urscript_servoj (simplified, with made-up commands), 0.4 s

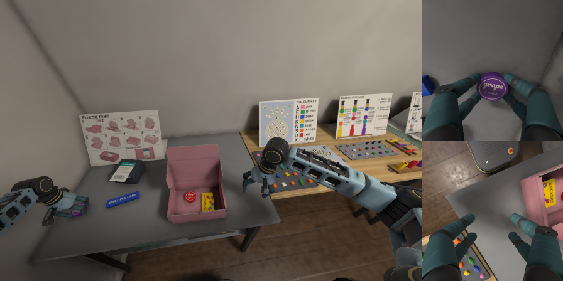R joints 45 61 -55 116 72 -89 -20, 416 -238 913, 0 9 -100, 38 92 9, 58, tips 19 -37 131, 19 37 131, -19 37 131, -19 -37 131. L joints 42 59 -52 54 75 -67 -96, 494 537 798, 11 1 -99, -8 100 0, 34, tips 19 25 131, 19 -26 131, -19 -27 131, -19 26 131. Torso joints 736. Base. Camera 136 -12 1445, 75 -11 -65, -15 -99 0
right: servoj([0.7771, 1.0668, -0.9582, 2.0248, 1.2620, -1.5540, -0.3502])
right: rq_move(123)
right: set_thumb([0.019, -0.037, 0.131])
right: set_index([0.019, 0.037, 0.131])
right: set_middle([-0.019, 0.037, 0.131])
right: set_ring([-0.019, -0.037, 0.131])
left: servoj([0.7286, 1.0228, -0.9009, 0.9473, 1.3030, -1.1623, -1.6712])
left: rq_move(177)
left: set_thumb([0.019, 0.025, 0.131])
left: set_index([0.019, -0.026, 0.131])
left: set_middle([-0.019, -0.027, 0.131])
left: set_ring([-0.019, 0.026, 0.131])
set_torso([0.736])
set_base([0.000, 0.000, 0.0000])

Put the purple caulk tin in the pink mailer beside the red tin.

right: servoj([0.7761, 1.0697, -0.9574, 2.0282, 1.2627, -1.5529, -0.3495])
right: rq_move(122)
right: set_thumb([0.019, -0.036, 0.131])
left: servoj([0.7299, 1.1757, -0.8660, 1.2335, 1.3196, -1.2794, -1.5175])
left: rq_move(211)
left: set_thumb([0.019, 0.014, 0.128])
left: set_index([0.019, -0.010, 0.126])
left: set_middle([-0.019, -0.009, 0.126])
left: set_ring([-0.019, 0.010, 0.126])
